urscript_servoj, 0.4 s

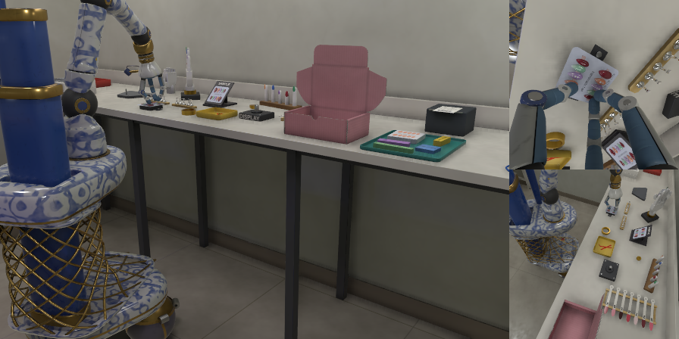R joints 47 11 45 112 -16 51 30, 486 -61 844, 18 -8 -98, 90 -39 20, 19, tips 0 -36 146, 8 4 147, -7 4 147. Torso joints 332. Base. Camera -1297 -922 1153, 92 24 -30, 24 -97 -1
servoj([0.8135, 0.1954, 0.7881, 1.9493, -0.2748, 0.8823, 0.5207])
rq_move(220)
set_thumb([0.000, -0.036, 0.146])
set_index([0.008, 0.004, 0.147])
set_middle([-0.007, 0.004, 0.147])
set_torso([0.332])
set_base([0.000, 0.000, 0.0000])

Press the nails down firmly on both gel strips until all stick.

servoj([0.8089, 0.2012, 0.7849, 1.9558, -0.2821, 0.8727, 0.5282])
rq_move(224)
set_thumb([0.000, -0.034, 0.146])
set_index([0.007, 0.004, 0.147])
